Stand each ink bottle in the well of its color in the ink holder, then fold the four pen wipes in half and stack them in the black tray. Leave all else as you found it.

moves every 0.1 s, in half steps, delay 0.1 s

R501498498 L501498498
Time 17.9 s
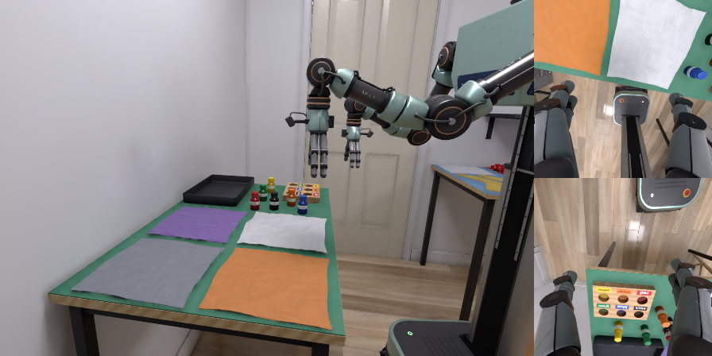C514 R589557555500600500498500400126t500425646i512574647m488574647e663525569 L532540441500600500502500600126t500575645i512426647m488426647e607505431

R501492498 L501494498
R503480500e497484497 L503480497e498480499
R503464500e500466497 L504464498e498464499
R504450498e498454499 L504450498e498452499
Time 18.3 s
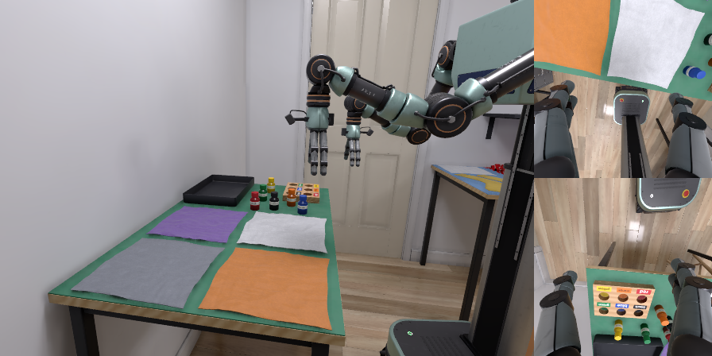C514 R589555555500600500498500400126t500425646i512574647m488574647e662524569 L531537441500600500502500600126t500575645i512426647m488426647e607504431

R504442498e493454502 L504442498e496450499
R501448498e494458500 L501448498e496452499
R501454498e495458496 L501454498e496454499
R501458498e498460496 L501460498e498456499
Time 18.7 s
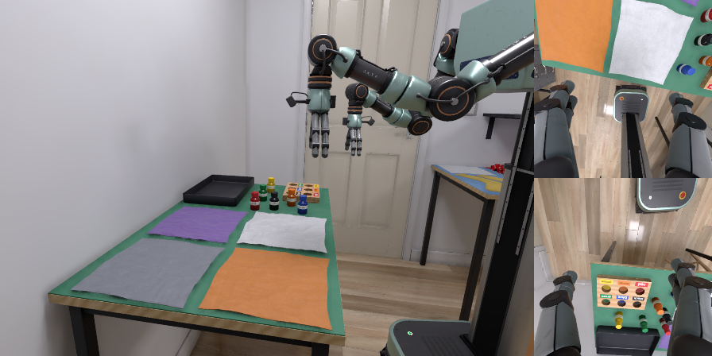C514 R589544555500600500498500400126t500425646i512574647m488574647e662514569 L532526441500600500502500600126t500575645i512426647m488426647e606494431

R501456498e498458496 L503458497e498456499
R501462498e500460494 L504462498e501456498
R503476497e502470491 L504476498e501468498
hold
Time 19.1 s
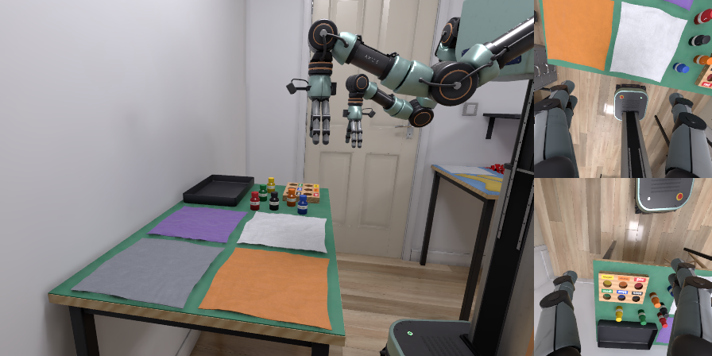C514 R589536555500600500498500400126t500425646i512574647m488574647e662506569 L532519441500600500502500600126t500575645i512426647m488426647e607486431

hold
hold
hold
hold
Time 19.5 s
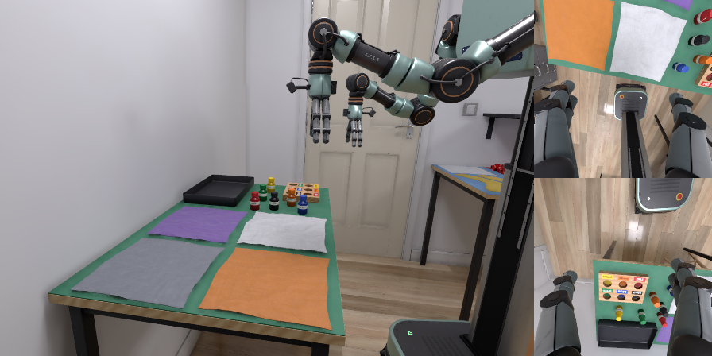C514 R589536555500600500498500400126t500425646i512574647m488574647e663504568 L532519441500600500502500600126t500575645i512426647m488426647e607484431

B503501499
B510505497
R501498498 B521510493
B533516489
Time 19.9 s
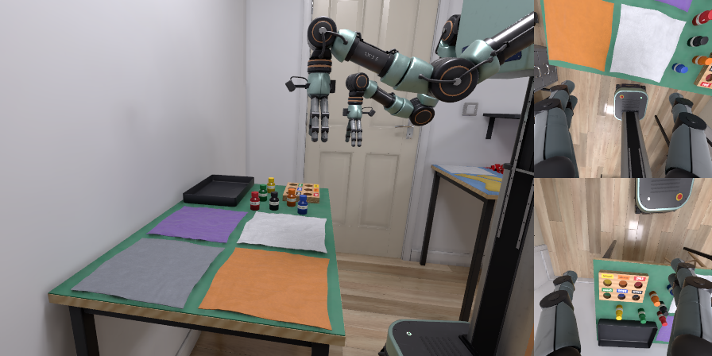C514 R588536555500600500497500400126t500425646i512574647m488574647e661504568 L530518442500600500503500600126t500575645i512426647m488426647e605484430

B544520485
B552524483
B558527481
B560528480
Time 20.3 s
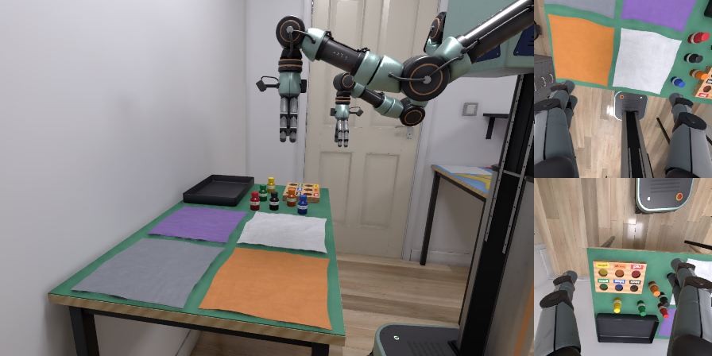C514 R572536551500600500493500400126t500425646i512574647m488574647e648504561 L509519440500600500507500600126t500575645i512426647m488426647e587484426

B561528479
B559527480
B557526481
B550523483
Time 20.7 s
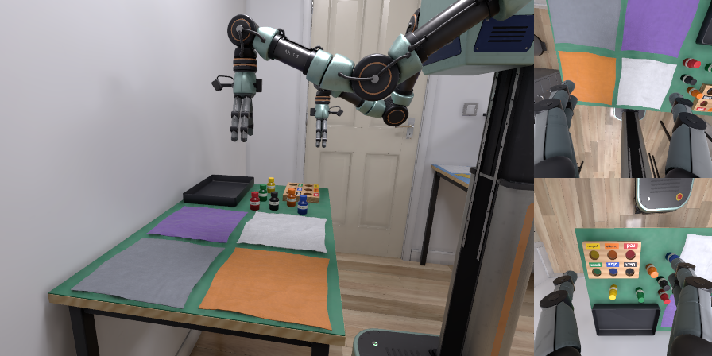C514 R551536546500600500487500401126t500425646i512574647m488574647e629504553 L482518440500600500513500599126t500575645i512426647m488426647e559484421

B542520486
B533516489
B522510492
B510504496
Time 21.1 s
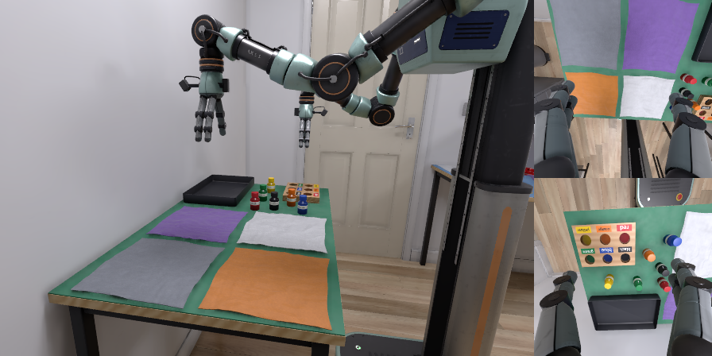C514 R537536544501600500483500401126t500425646i512574647m488574647e614504547 L464519440501600500517500599126t500575645i512426647m488426647e539484419

hold
hold
hold
hold
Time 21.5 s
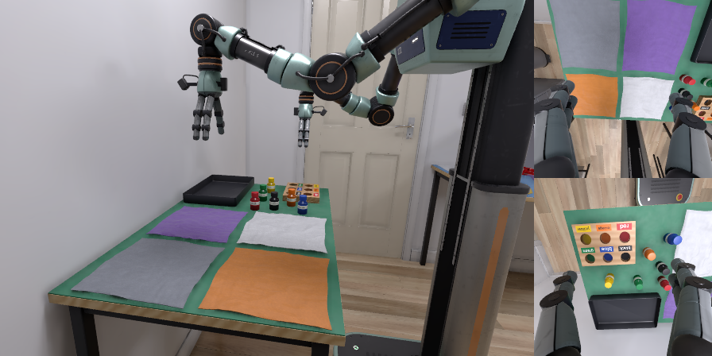C514 R538536545500600500483500401126t500425646i512574647m488574647e612504547 L464518441500600500517500598126t500575645i512426647m488426647e536484419

hold
hold
hold
hold
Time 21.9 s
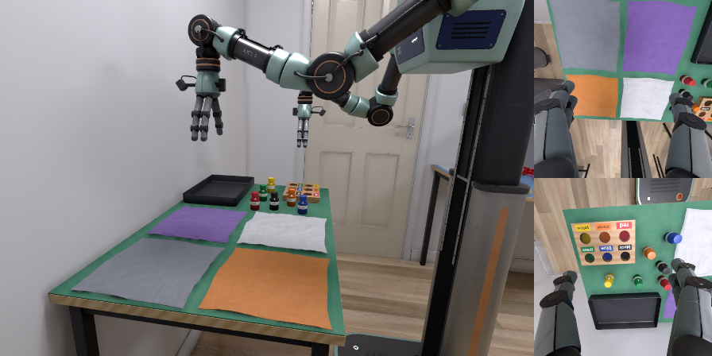C514 R536536544500600500483500402126t500425646i512574647m488574647e611504546 L462519440500600500517500599126t500575645i512426647m488426647e536484419

hold
hold
R497500500t500506500i500494500m500494500
R492504503t500512500i500488500m500488500
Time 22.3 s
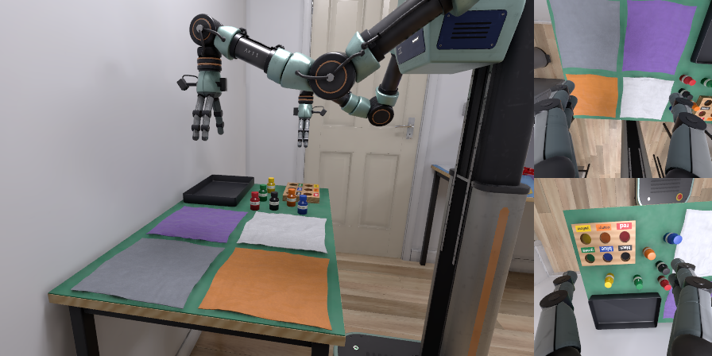C514 R537536544500600500483500402126t500425646i512574647m488574647e612504547 L463518441500600500517500599126t500575645i512426647m488426647e536484419

R488506508t500511500i500489500m500489500
R482508511t500509499i500490499m500490499
R478510516t500507500i500489500m500489500
R473514519t500506500i500489500m500489500
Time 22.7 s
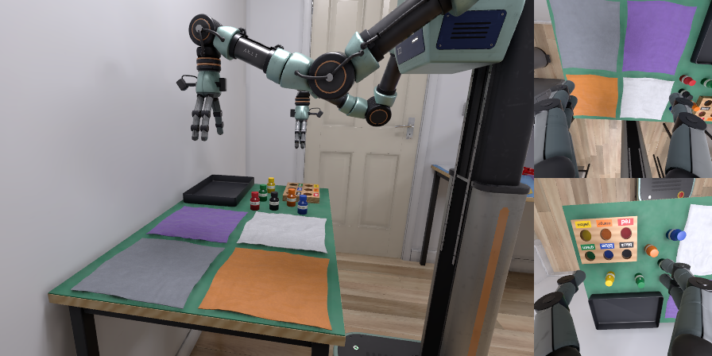C514 R533538547500600500483500402103t500439646i512559647m488559647e609504546 L463518441500600500517500599126t500575645i512426647m488426647e536484419

R468516522t500506500i500488500m500488500
R463518524t500507500i500489500m500489500
R462520525t500507500i500489500m500489500
R465520525t500508500i500488500m500488500
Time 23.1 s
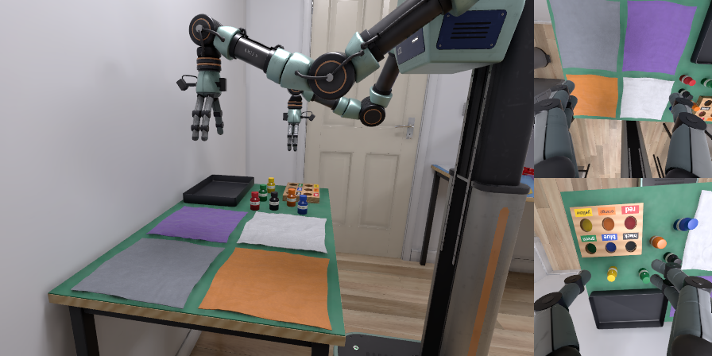C514 R526542552501600500483500402082t500447646i512545647m488545647e603505545 L463518441500600500517500599126t500575645i512426647m488426647e536484419

R465520525t500508500i500489500m500489500
R464520527t500509500i500495500m500495500
R462522525t500509500i500496500m500496500
R465522525t500509500
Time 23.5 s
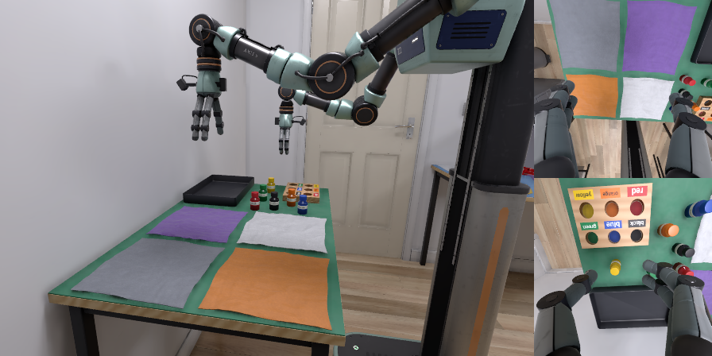C514 R518547558501600500483500402062t500456646i512535647m488535647e596504543 L463518441500600500517500599126t500575645i512426647m488426647e536484419

R465524525t500502499i500497499m500497499
R468528522t500510498i500490498m500490498
R470532519t500502500i500499500m500499500
R474538517t500511498i500494499m500494499
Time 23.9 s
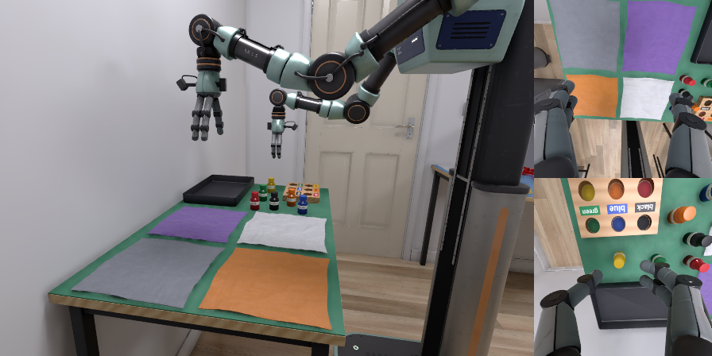C514 R511553563501600499483500402047t500465645i512529646m488529646e588502542 L463518441500600500517500599126t500575645i512426647m488426647e536484419

R480540514t500500501i500504501m500504501
R485544511
R492540506t500497501
R495538503
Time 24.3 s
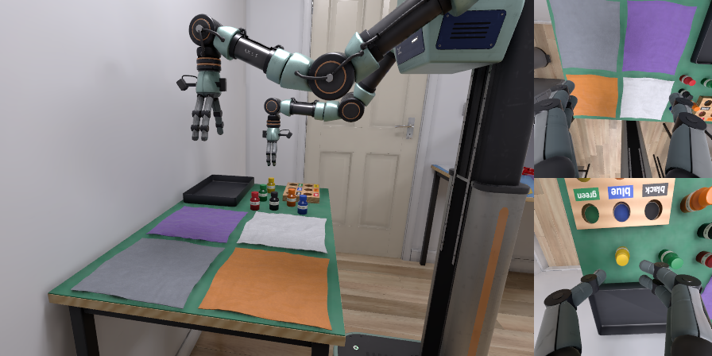C514 R506562566501600499483500402047t500467645i512531647m488531647e582501541 L463518441500600500517500599126t500575645i512426647m488426647e536484419

R497532500
R500526500
R501518498
R503512497
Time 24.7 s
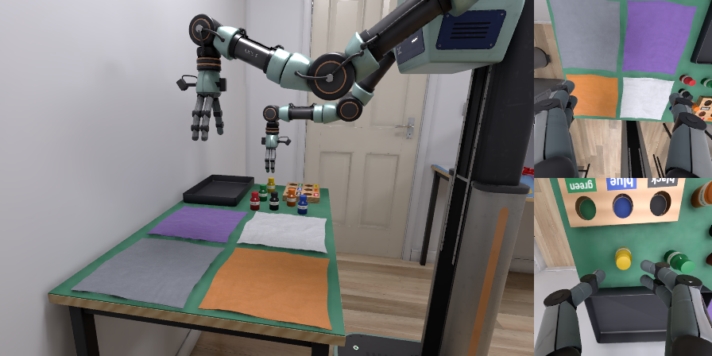C514 R506568566500600500483500401049t500467645i512532647m488532647e580500539 L463518441500600500517500599126t500575645i512426647m488426647e536484419

hold
R504500498
hold
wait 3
R503494497
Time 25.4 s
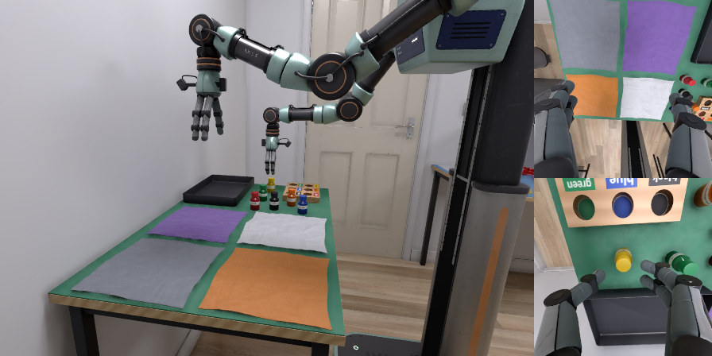C514 R506570566500600500483500401049t500467645i512532647m488532647e580501539 L463518441500600500517500599126t500575645i512426647m488426647e536484419

hold
hold
hold
R501504498
R501512498502502501500
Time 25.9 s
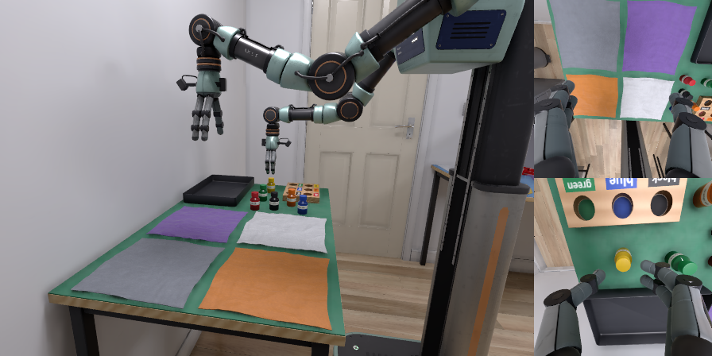C514 R506570566500600500483500401049t500467645i512532647m488532647e580501539 L463518441500600500517500599126t500575645i512426647m488426647e536484419

R501522498
R503528500
R501530498
R501530498
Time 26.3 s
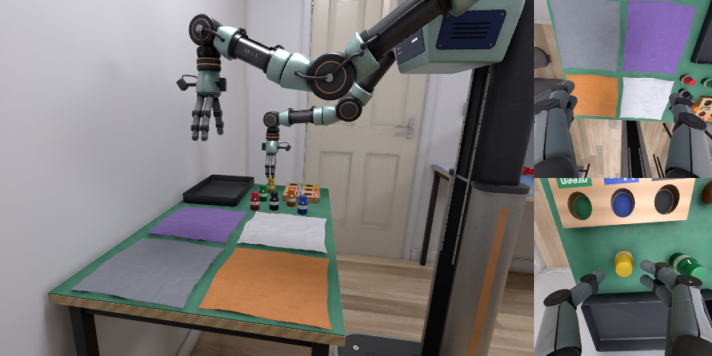C514 R506574567500600500482500402049t500467645i512532647m488532647e579501538 L463518441500600500517500599126t500575645i512426647m488426647e536484419

R500524497
R501516498
hold
R501500498
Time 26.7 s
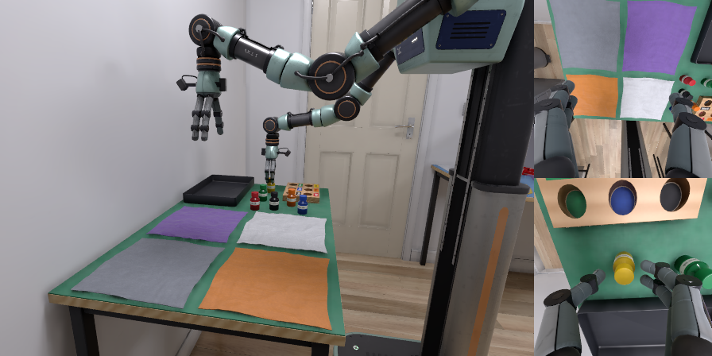C514 R506581567500600500482500402049t500467645i512532647m488532647e577500537 L463518441500600500517500599126t500575645i512426647m488426647e536484419

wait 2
Rt500504500i500496500m500496500
Rt500512500i500488500m500488500
Rt500512500i500488500m500488500
Rt500512500i500488500m500488500
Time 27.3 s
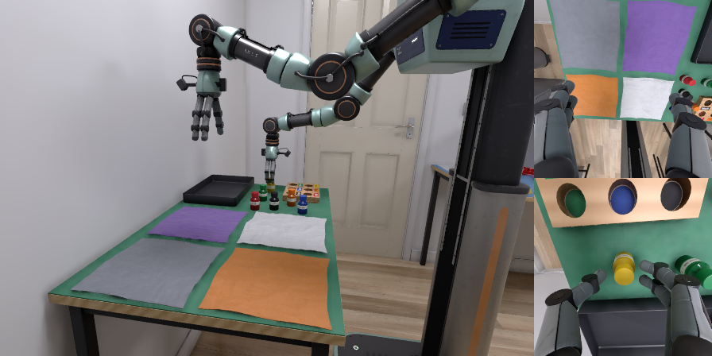C514 R506581567500600500482500402045t500468646i512530647m488530647e577500537 L463518441500600500517500599126t500575645i512426647m488426647e536484419

Rt500502499i500498499m500498499
Rt500506498i500495498m500495498
Rt500501500i500499500m500499500
Rt500506499i500495500m500495500
Rt500510497i500492498m500492498
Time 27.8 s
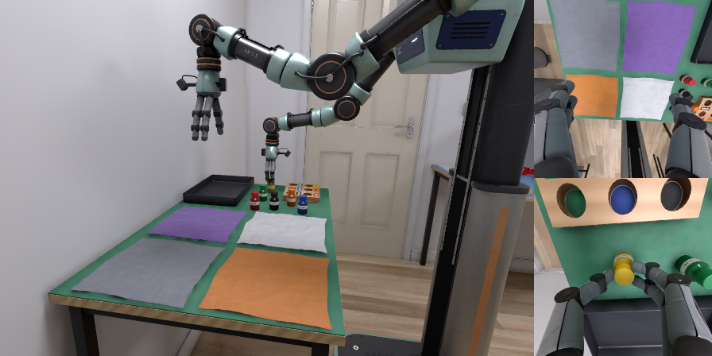C514 R506581567500600500482500402021t500481645i512519646m488519646e577500537 L463518441500600500517500599126t500575645i512426647m488426647e536484419

Rt500513495i500490497m500490497
hold
Ri500490497m500490497
hold
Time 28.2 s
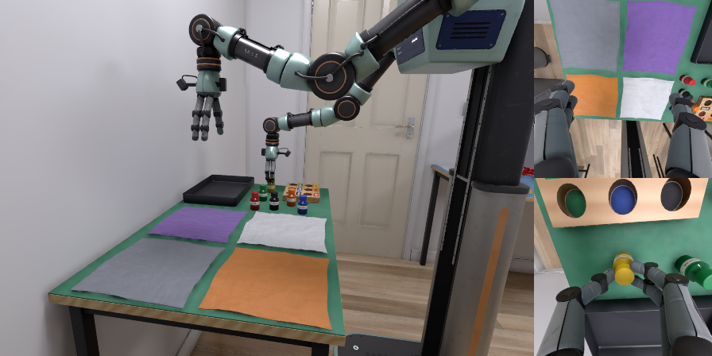C514 R506581567500600500482500402018t500482645i512517646m488517646e577500537 L463518441500600500517500599126t500575645i512426647m488426647e536484419

hold
R503490497m500491497
R503480497
R503468500
R504460498
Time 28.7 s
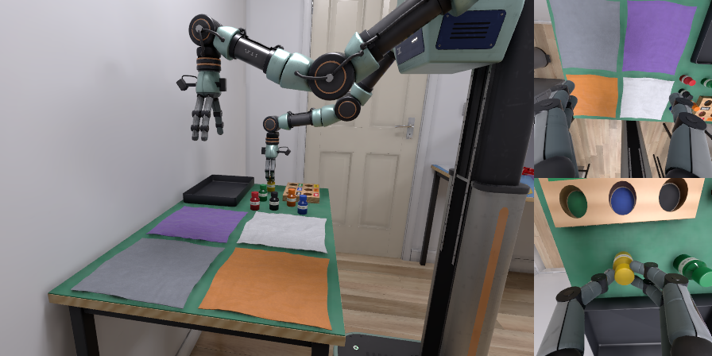C514 R506579567500600500482500402018t500482645i512517646m488517646e578500537 L463518441500600500517500599126t500575645i512426647m488426647e536484419

R508450499
R517444502
R537450506
R554462507
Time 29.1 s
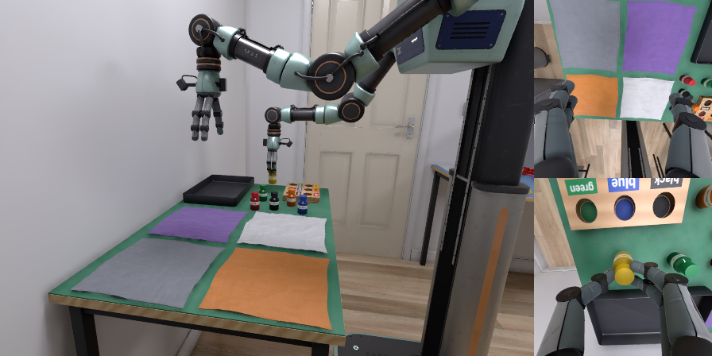C514 R508569567500600501482501402018t500482645i512517646m488517646e582501539 L463518441500600500517500599126t500575645i512426647m488426647e536484419

R567478511
R567490511
R569498512
R569498512
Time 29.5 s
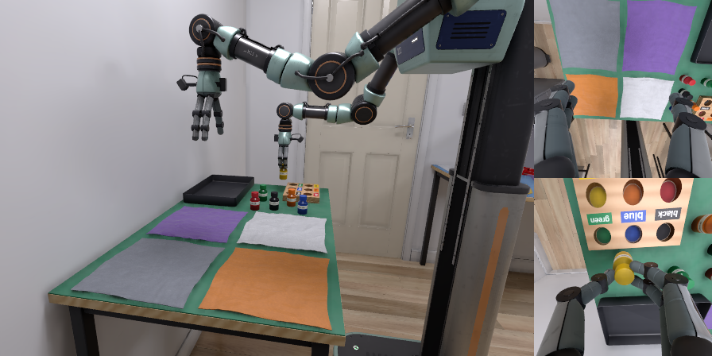C514 R519565569500600501482501402018t500482645i512517646m488517646e596503545 L463518441500600500517500599126t500575645i512426647m488426647e536484419

R570498510
R569496509
R570498510
R569500512
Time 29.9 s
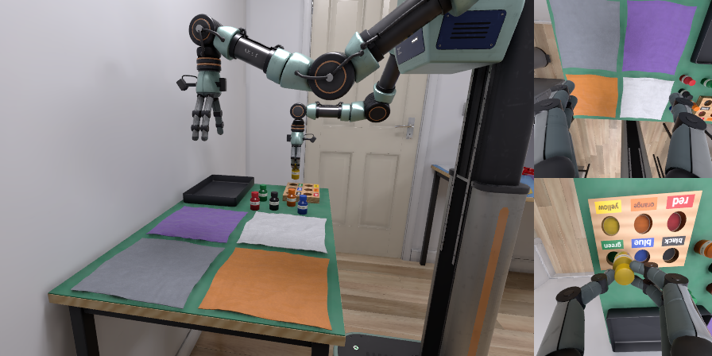C514 R535565572500600501482501402018t500482645i512517646m488517646e611501552 L463518441500600500517500599126t500575645i512426647m488426647e536484419

R563506510
R556512509
R543522505
R527526502
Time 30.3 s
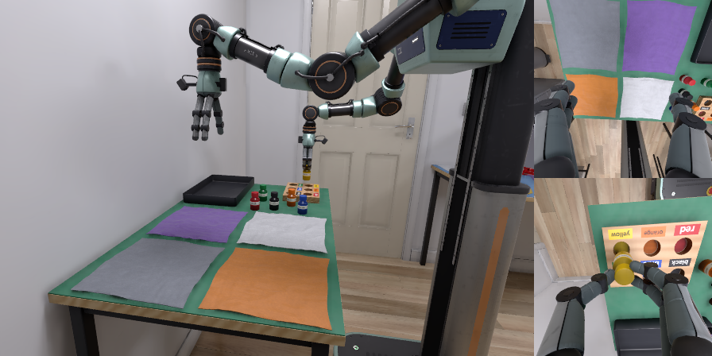C514 R547568575500600500482500402018t500482645i512517646m488517646e623494559 L463518441500600500517500599126t500575645i512426647m488426647e536484419

R514524499
R507518498
R501508498
R501500498
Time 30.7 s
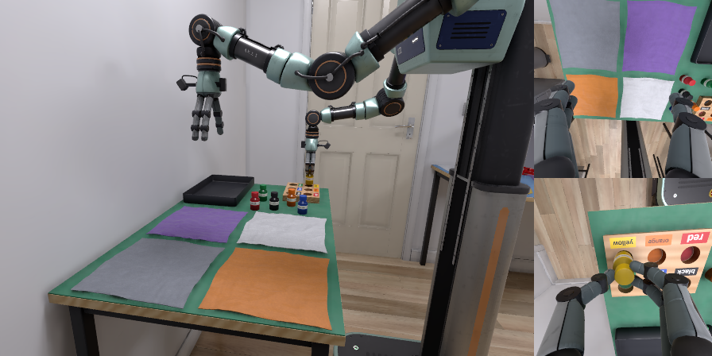C514 R550573575500600500482500402018t500482645i512517646m488517646e626495558 L463518441500600500517500599126t500575645i512426647m488426647e536484419

hold
hold
R501498498
R500502497
R498504496
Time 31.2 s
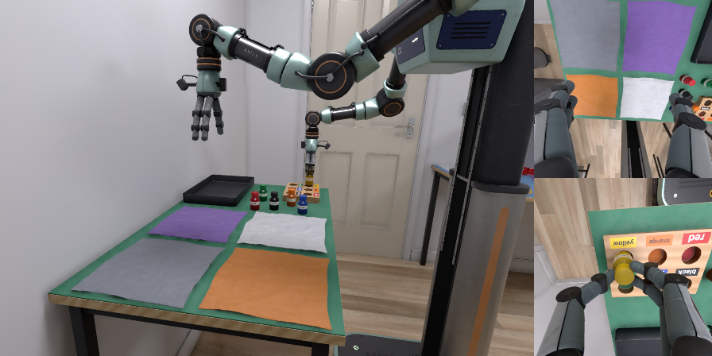C514 R550573575500600500482500402018t500482645i512517646m488517646e625495558 L463518441500600500517500599126t500575645i512426647m488426647e536484419

R501506496
R503506497
R501508498
R501508498
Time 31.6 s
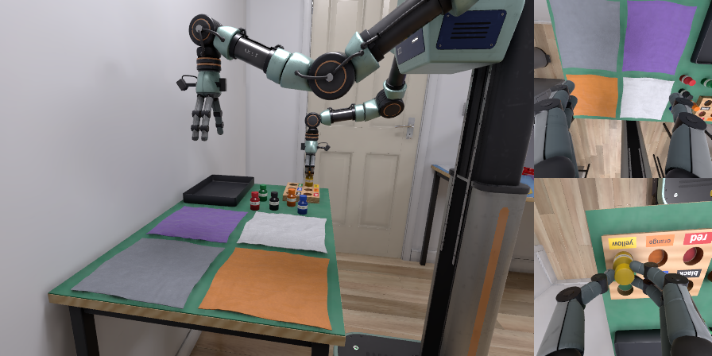C514 R550575575500600500482500402018t500482645i512517646m488517646e625496557 L463518441500600500517500599126t500575645i512426647m488426647e536484419

R501508498
R503508497
R501508498
R501508498
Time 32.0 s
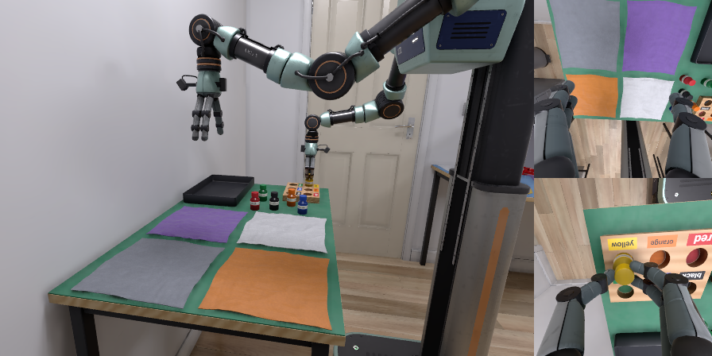C514 R550577575500600500482500402018t500482645i512517646m488517646e624497555 L463518441500600500517500599126t500575645i512426647m488426647e536484419

R501506498
R501504498
R503504497
R503496497
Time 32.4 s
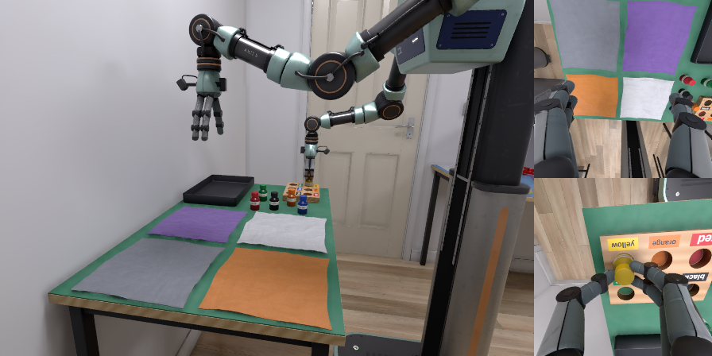C514 R550579575500600500482500402018t500482645i512517646m488517646e624498555 L463518441500600500517500599126t500575645i512426647m488426647e536484419

hold
hold
hold
hold
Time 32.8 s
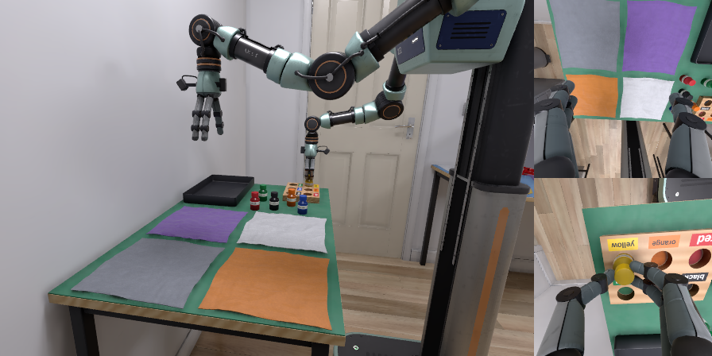C514 R550579575500600500482500402018t500482645i512517646m488517646e624498555 L463518441500600500517500599126t500575645i512426647m488426647e536484419

hold
Rt500507498i500494498m500494498
R500498497t500501500i500499500m500499500
Rt500499500i500501500m500501500
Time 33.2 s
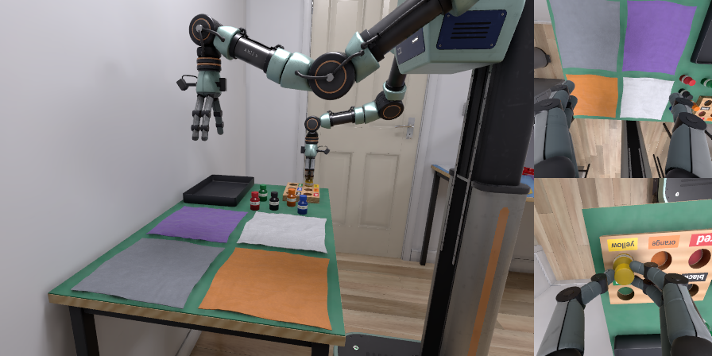C514 R550578575500600500482500402018t500482645i512517646m488517646e624498555 L463518441500600500517500599126t500575645i512426647m488426647e536484419

Rt500498500i500503500m500503500
Rt500497500i500504500m500504500
Rt500494500i500507500m500507500
Rt500490500i500510500m500510500
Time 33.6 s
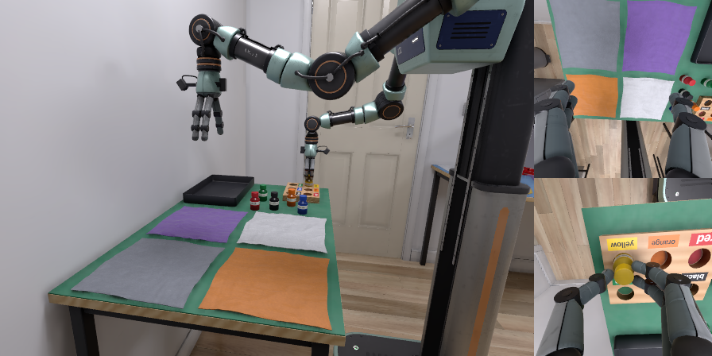C514 R549579575500600500482500402025t500478645i512520647m488520646e624498554 L463518441500600500517500599126t500575645i512426647m488426647e536484419

Rt500492500
hold
hold
hold
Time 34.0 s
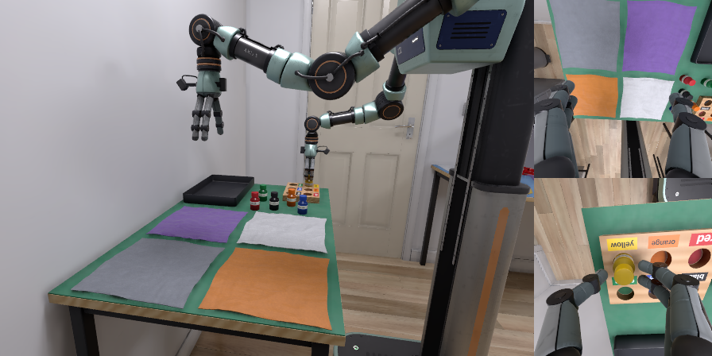C514 R549579575500600500482500402043t500470645i512529647m488529646e624498554 L463518441500600500517500599126t500575645i512426647m488426647e536484419

hold
R501488498
R501478498
R503466497
R501458496
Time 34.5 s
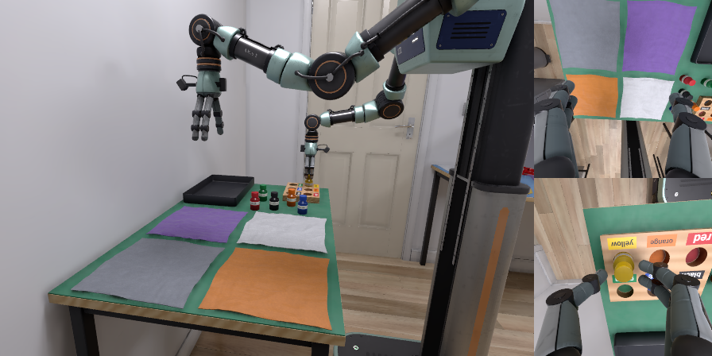C514 R549577575500600500482500402043t500469645i512530647m488529646e624497555 L463518441500600500517500599126t500575645i512426647m488426647e536484419

R495452485
R489452470
R479464448
R471482433
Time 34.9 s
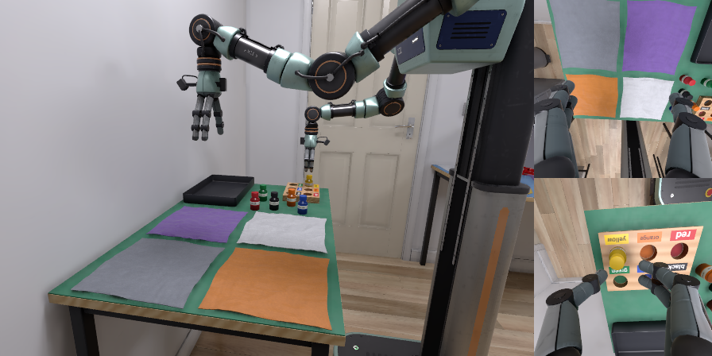C514 R548567571500600501482501402043t500469645i512530647m488529646e626494558 L463518441500600500517500599126t500575645i512426647m488426647e536484419

R465492425497498500500
R463496423
R465498422500500500500
R466498423
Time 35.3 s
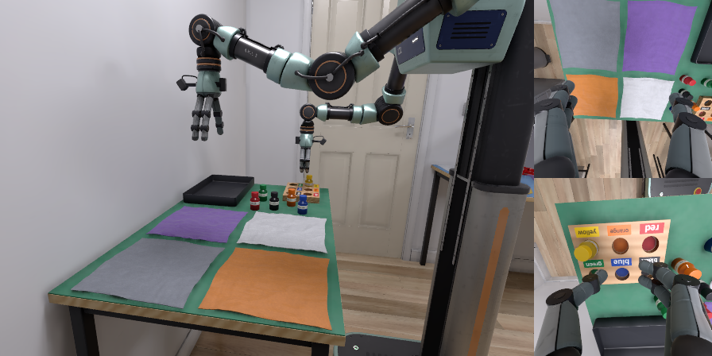C514 R540566556500600499483499402043t500469645i512530647m488529646e621503548 L463518441500600500517500599126t500575645i512426647m488426647e536484419

R466496423
R468496424
R468498424
R468500424
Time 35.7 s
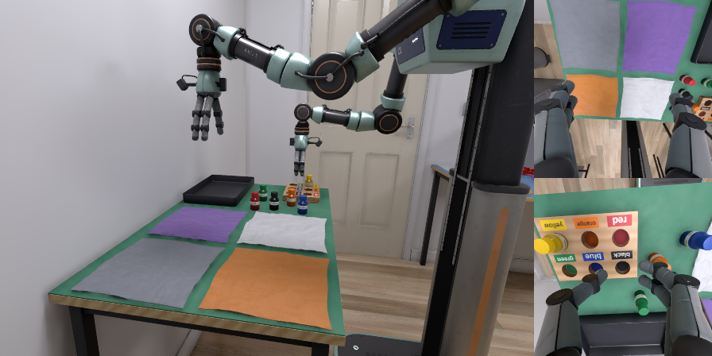C514 R533566540500600500482500402043t500469645i512530647m488529646e613511531 L463518441500600500517500599126t500575645i512426647m488426647e536484419

R466504426
R469512428
R476530448
R488548468
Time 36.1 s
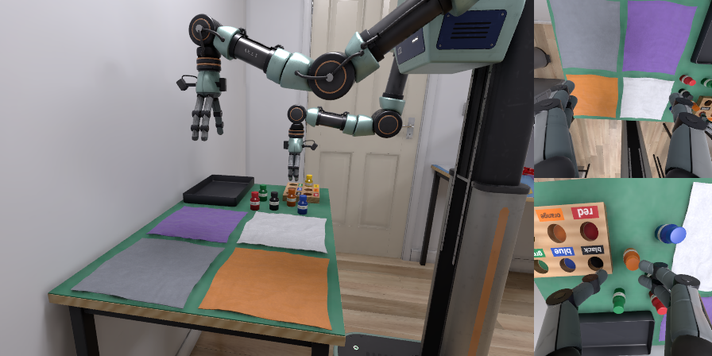C514 R527567527500600500482500402043t500469645i512530647m488529646e606514514 L463518440500600500517500599126t500575645i512426647m488426647e536484419

R498550487
R501544496
R502534501
R502524501
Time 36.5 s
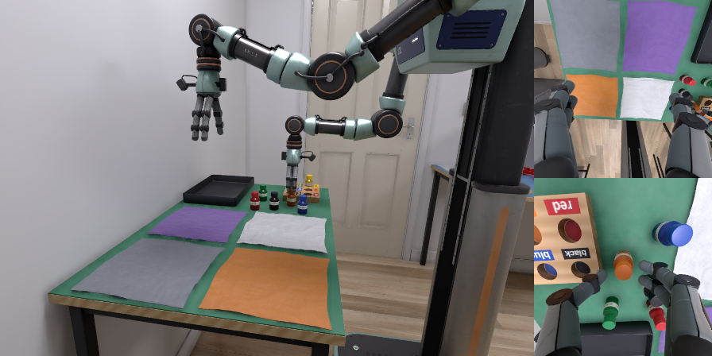C514 R525578523500600500482500402043t500469645i512530647m488529646e604514509 L463518441500600500517500599126t500575645i512426647m488426647e536484419

hold
R501502498
hold
hold
Rt500504500i500496500m500496500
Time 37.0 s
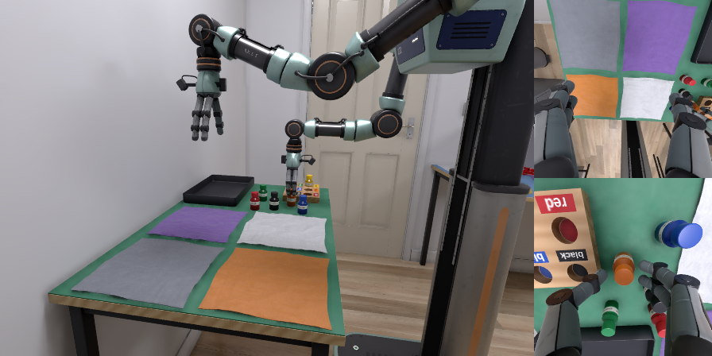C514 R525580523500600500482500402043t500469645i512530647m488529646e604514509 L463518440500600500517500599126t500575645i512426647m488426647e536484419

Rt500512500i500488500m500488500
Rt500512500i500488500
Rt500511500i500489500m500489500
Rt500504499i500497499m500497499
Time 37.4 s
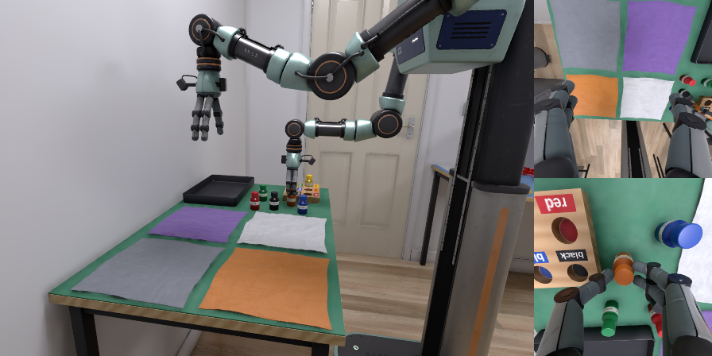C514 R525580523500600500482500402023t500480646i512520647m488520647e604514509 L463518440500600500517500599126t500575645i512426647m488426647e536484419

Rt500507497i500495498m500495498
Rt500512495i500492497m500491497
Rm500490497
Rt500511496i500491498m500489497
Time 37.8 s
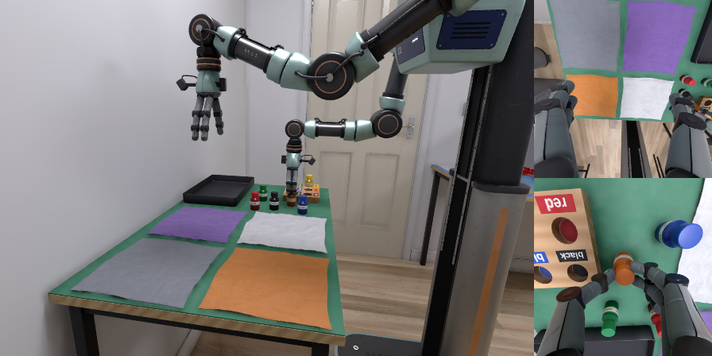C514 R525580523500600500482500402019t500482645i512517646m488519646e604514509 L463518440500600500517500599126t500575645i512426647m488426647e536484419

Rt500511496
hold
Rt500512496i500492497
hold
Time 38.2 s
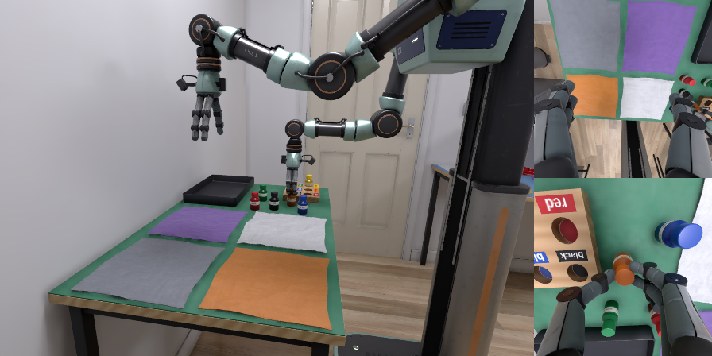C514 R525580523500600500482500402018t500482645i512516646m488518647e604514509 L463518440500600500517500599126t500575645i512426647m488426647e536484419

hold
R503490500
R503480500
R501470498
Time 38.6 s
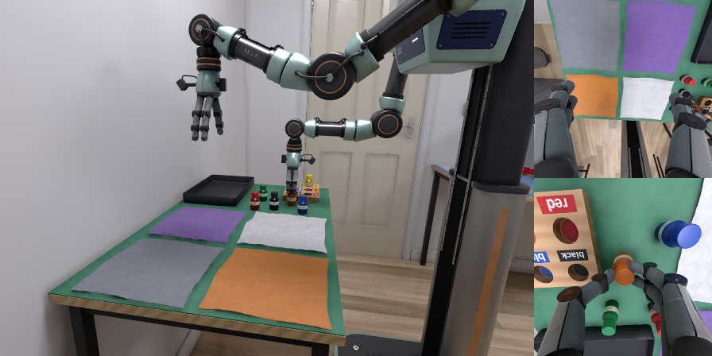C514 R525579523500600500482500402018t500482645i512516646m488518647e604514509 L463518440500600500517500599126t500575645i512426647m488426647e536484419

R501460498
R503450500
R506444505
R514448520
